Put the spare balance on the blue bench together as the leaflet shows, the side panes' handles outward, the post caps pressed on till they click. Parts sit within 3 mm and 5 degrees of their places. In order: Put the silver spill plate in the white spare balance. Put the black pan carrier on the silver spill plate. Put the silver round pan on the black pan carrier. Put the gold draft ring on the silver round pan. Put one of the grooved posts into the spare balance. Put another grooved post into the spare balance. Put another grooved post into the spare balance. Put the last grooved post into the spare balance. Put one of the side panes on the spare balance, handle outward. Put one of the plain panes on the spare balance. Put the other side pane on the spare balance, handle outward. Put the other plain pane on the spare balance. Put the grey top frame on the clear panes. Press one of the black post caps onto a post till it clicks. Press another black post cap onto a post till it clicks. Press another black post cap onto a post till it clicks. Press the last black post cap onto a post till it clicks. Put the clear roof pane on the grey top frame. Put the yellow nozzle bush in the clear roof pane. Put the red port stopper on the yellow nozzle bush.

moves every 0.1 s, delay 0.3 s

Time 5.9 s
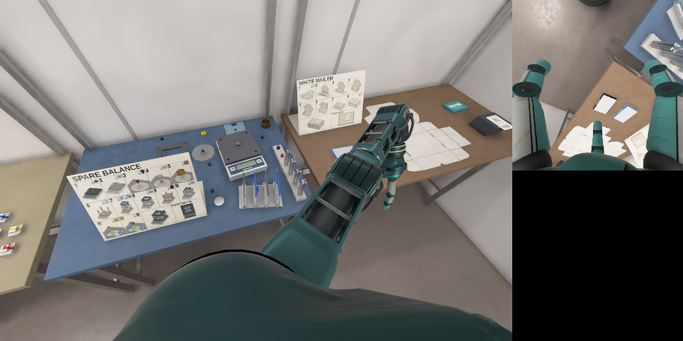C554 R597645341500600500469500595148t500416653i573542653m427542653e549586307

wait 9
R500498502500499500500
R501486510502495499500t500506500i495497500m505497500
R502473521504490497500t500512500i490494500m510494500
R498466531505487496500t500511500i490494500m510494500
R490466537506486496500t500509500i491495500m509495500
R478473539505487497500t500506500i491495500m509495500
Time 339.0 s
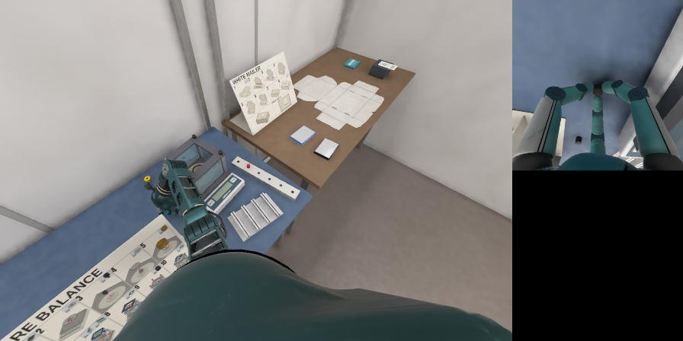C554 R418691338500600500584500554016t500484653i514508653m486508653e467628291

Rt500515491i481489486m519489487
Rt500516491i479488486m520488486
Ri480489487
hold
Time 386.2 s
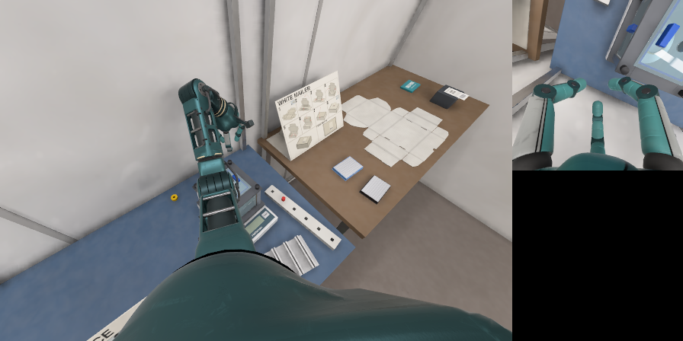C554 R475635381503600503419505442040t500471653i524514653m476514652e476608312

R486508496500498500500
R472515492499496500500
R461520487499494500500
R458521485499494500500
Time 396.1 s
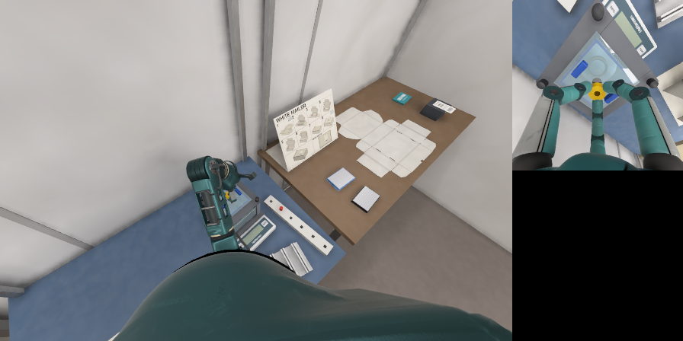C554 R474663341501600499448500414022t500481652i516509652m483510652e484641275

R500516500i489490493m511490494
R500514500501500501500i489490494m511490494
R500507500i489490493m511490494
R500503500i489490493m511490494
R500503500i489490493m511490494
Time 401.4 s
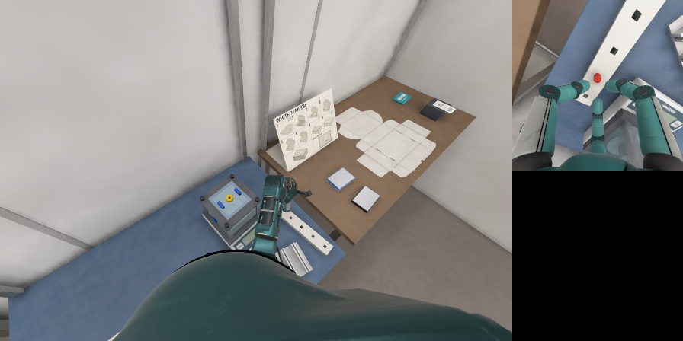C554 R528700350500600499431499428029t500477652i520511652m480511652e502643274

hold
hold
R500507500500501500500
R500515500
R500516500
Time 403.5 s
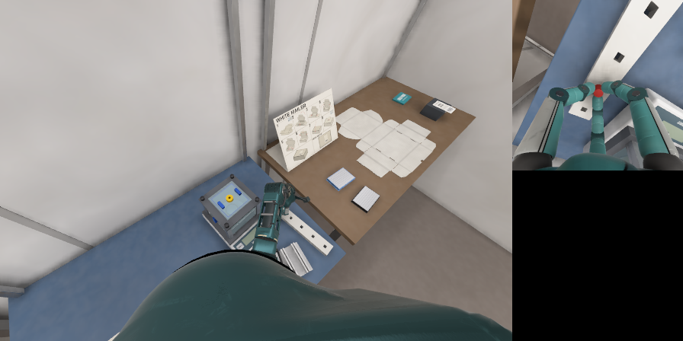C554 R529709350500600500430500429014t500486653i514508653m487508653e503643274

hold
R500491500m512493493
R499480500
R494469502500499500500
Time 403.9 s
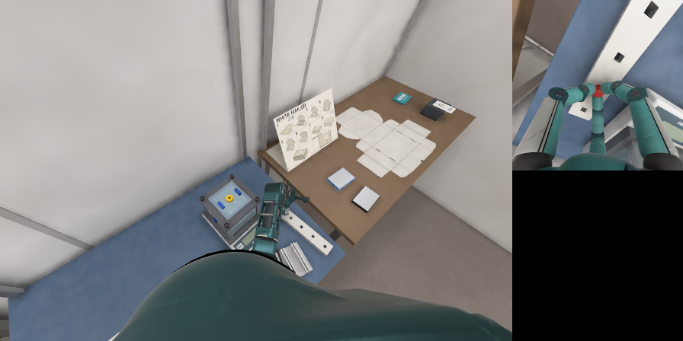C554 R529709350500600500430500429011t500487652i513507652m488507652e503643273

R487461503
R480456504500498500500
R476454505499496500500
R473453505499496501500
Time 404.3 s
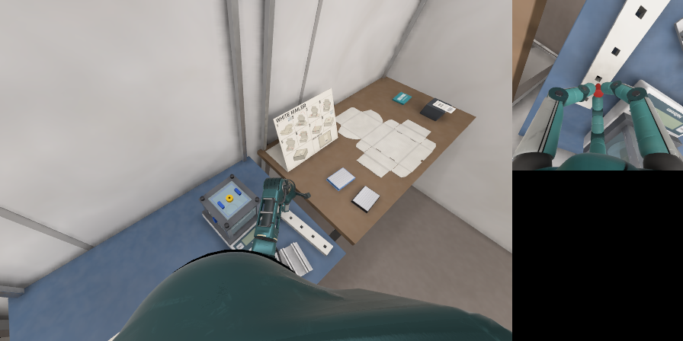C554 R528702351500600501430501428011t500487652i513507652m488507652e502643273

R472454505500496501500
R470456503500495500500
R467457501499495500500
R463461497499495501500
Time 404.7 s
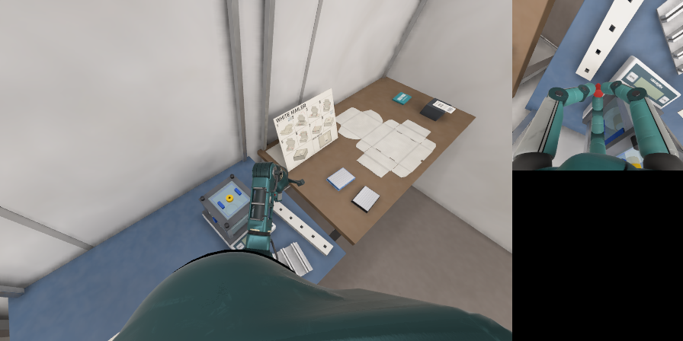C554 R517680353500600501434500425011t500487652i513507652m488507652e500642276

R459466493499495501500
R455474487499495501500
R453480484500494501500
R452486481500494501500
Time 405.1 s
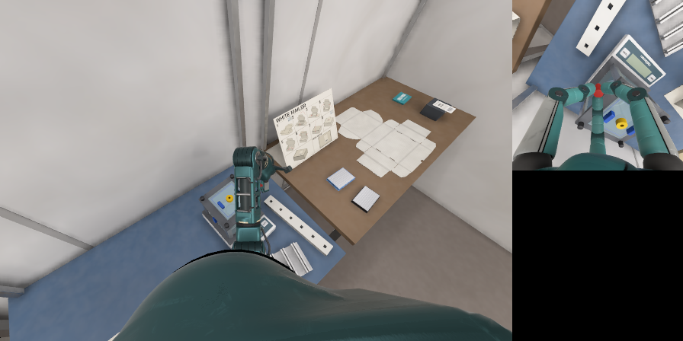C554 R502663352500600501440501420011t500487652i513507652m488507652e495640281

R454493481499495501500
R466505486499496501500
R480514492
R492512497
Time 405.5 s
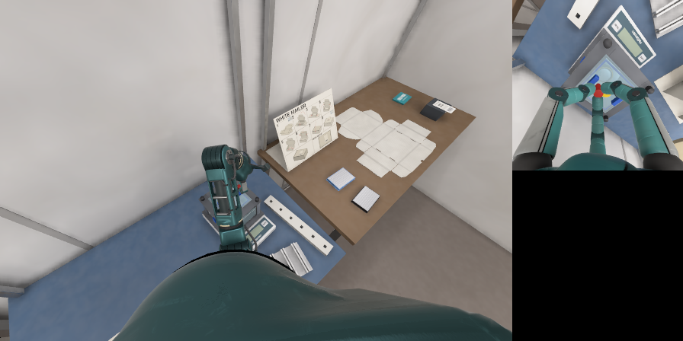C554 R482655345499600501446500416011t500487652i513507652m488507652e487639281

R498505499
hold
hold
R500500500
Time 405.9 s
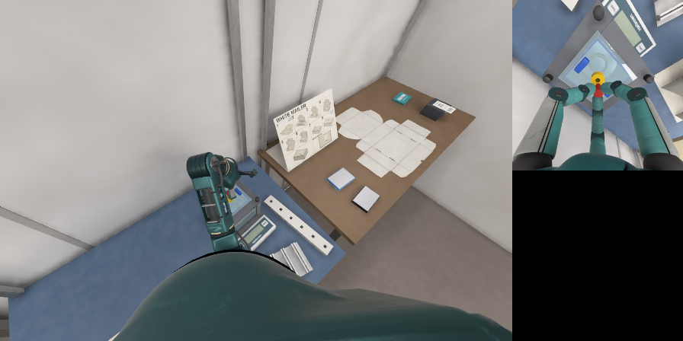C554 R474659342498600500449500414011t500487652i513507652m488507652e484641277

hold
hold
R500506501499500499500
R500511501499499498500
R500510500499499498500
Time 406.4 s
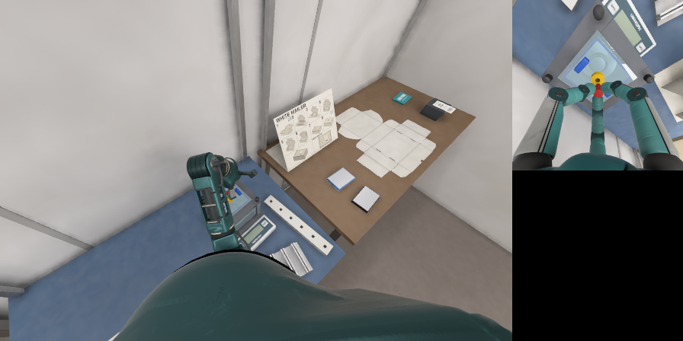C554 R474659342498600500449499414011t500487652i513507652m488507652e484641277

R500505500500500499500
R500503500
R500503500
hold
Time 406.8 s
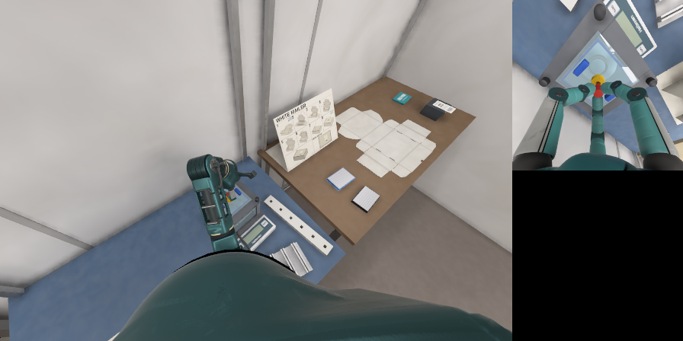C554 R474662342500600499449499414011t500487652i513507652m488507652e484641276

R500501500
hold
hold
R500505500
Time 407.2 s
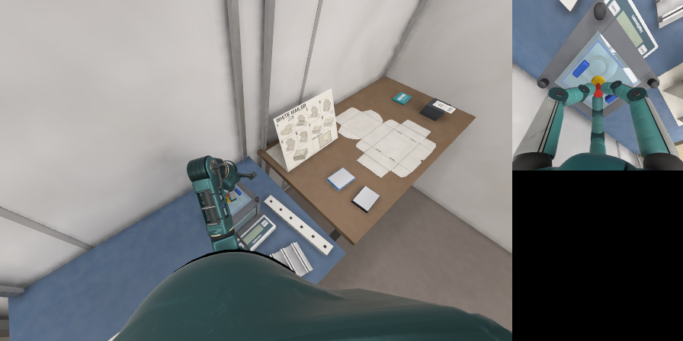C554 R474663342500600499449500414011t500487652i513507652m488507652e484641275

R500509499
R500507499
hold
hold
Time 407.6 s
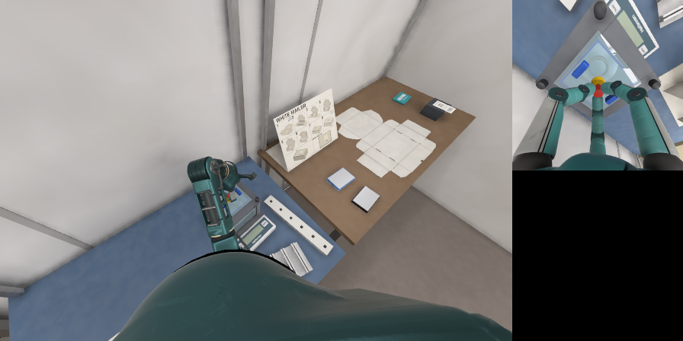C554 R474665342500600499449500414011t500487652i513507652m488507652e485642275

Rt500507496i490493494m509495495
Rt500502499i497498499m503498499
Rt500499500i501500500m499500500
Rt500499500i501501500
Rt500498500i502501500m499501500
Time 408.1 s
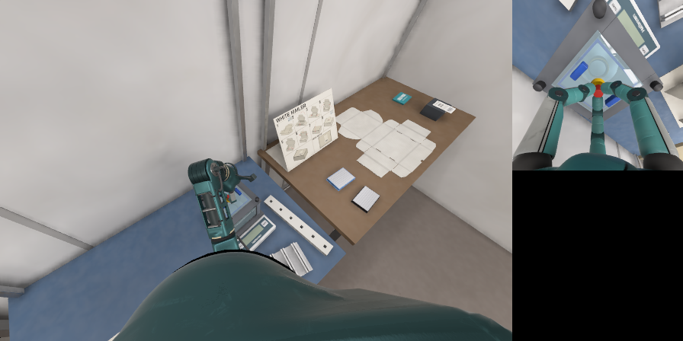C554 R474666342500600499449500414011t500487652i513507652m488507652e485642274

Rt500498500i502501500m498501500
Rt500494500i505503500m495503500
Rt500494500m495503500
Rt500495500
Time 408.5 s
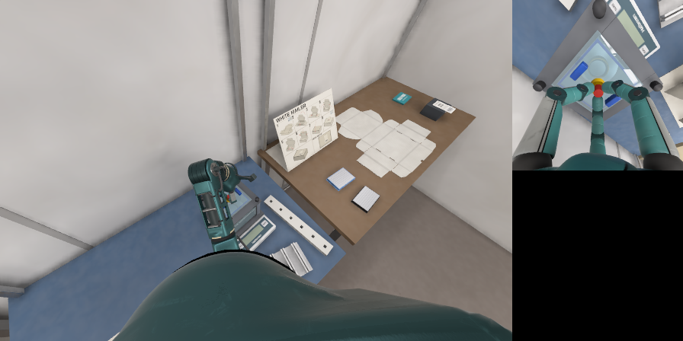C554 R474666342500600499449500414015t500485652i515508652m486508652e485642274

hold
R500498500
R500490500
R500483500
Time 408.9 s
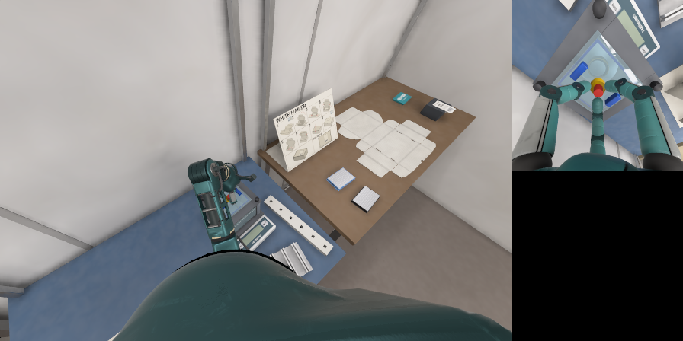C554 R474666342500600499449500414027t500478652i519511652m481511653e485642274

R500487501
hold
hold
hold
